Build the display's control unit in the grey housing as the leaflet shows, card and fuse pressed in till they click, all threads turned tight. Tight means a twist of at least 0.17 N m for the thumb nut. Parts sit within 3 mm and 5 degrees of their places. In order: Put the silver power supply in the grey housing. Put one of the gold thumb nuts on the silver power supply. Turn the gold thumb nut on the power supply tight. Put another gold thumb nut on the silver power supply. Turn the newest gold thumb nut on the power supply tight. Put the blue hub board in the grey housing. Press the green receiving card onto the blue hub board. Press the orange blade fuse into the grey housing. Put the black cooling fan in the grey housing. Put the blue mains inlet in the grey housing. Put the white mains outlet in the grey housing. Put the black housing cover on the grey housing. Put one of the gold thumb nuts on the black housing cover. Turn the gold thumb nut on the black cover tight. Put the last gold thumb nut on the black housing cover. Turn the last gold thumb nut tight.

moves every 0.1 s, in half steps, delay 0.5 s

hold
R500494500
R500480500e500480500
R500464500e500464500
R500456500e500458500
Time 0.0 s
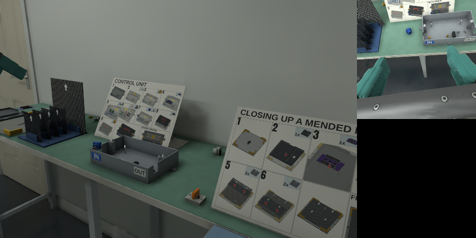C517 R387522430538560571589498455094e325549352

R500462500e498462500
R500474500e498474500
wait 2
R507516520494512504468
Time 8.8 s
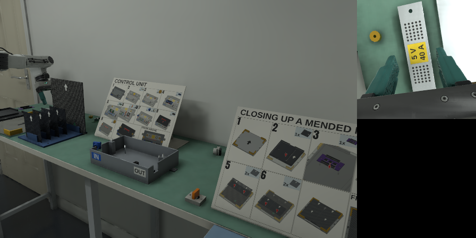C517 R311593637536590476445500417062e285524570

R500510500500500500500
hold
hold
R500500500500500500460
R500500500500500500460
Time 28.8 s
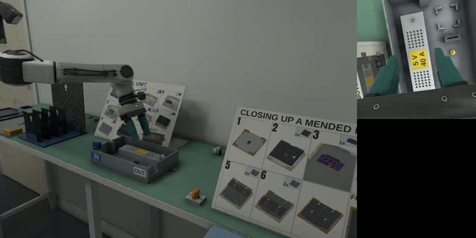C517 R467587486536590477445500416057e374522460

R442436562502492500500e487476478
R440432568504490500500
R440432570506488498500
R438432572506488498500
R438432572508486500500
R438432572510484500500
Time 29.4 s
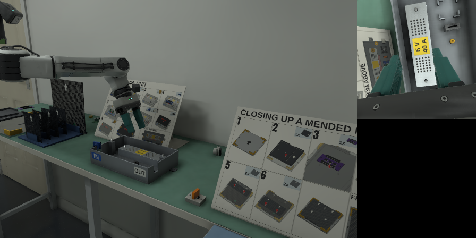C517 R460580493538590478448501415051e372518457

R438432572512484500500
R438432574512484500500
R438432574512484500500
R438432574512482500500
R436432572512482502500
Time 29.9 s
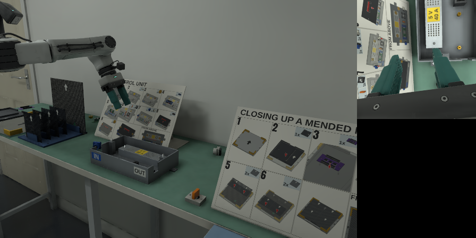C517 R443562512541590487458507409051e370510454

R436434574508482504500
R434440574506484504500
R430448576504484502500
R426456578502482502500
R425466582502482504500
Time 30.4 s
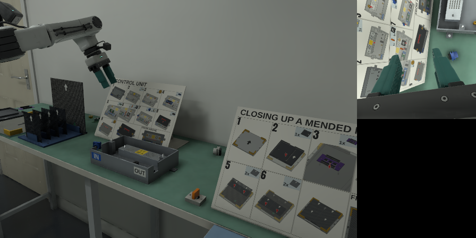C517 R427543532543590504473517405051e370502455

R421478581504482504500
R419488581504482504500
R419496583504482504500
R417500583504482504500
R417502583504482504500
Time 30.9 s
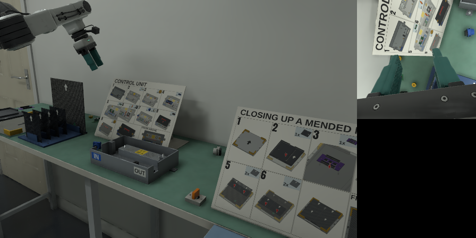C517 R408528553540590515488521403051e374493464

R419510583504482504500e521500585
R421518583502484504500e521508589
R425532580500484502500e515506594
R430544578498484500500
R438558572496486496500
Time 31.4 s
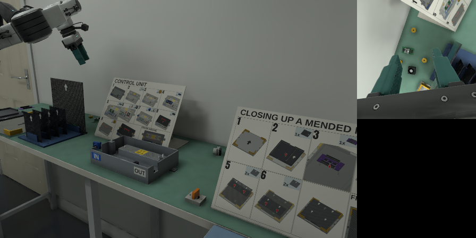C517 R386525575534591524503524403051e380488481

R444568570492488492500
R448572566490488490500
R452574564488488488500
R454576562488490488500
R452578564488490488500
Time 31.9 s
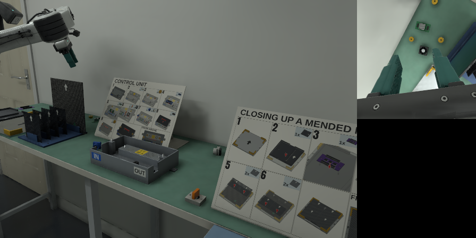C517 R365532597528592529518525405051e385489506

R452576564490492488500
R452576566492492488500
R452576564494490490500
R452576564494490492500
R452576566496492494500
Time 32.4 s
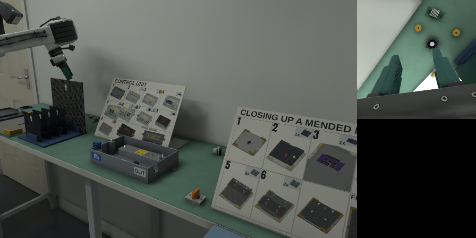C517 R351552615533591523530513405051e381492536

R452574564498492498500
R460560551500494500500
R473542537502496500500
R485522521502498500500
hold
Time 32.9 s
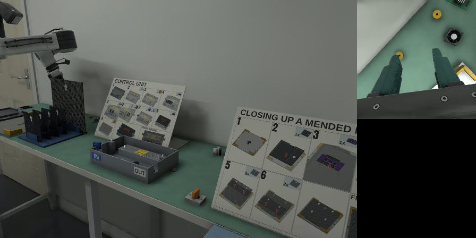C517 R339573633541590518538501408051e370503563

hold
hold
hold
R518518507
R536542515498500502500
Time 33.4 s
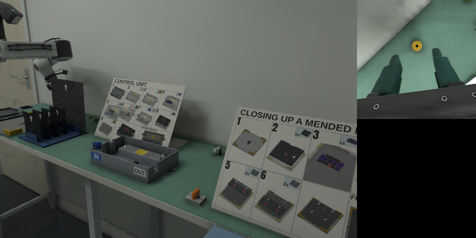C517 R329588645541589519542500409051e359512576

R539560517498498504500
R528566513498498504500
R516560507
R506550504
R500534500
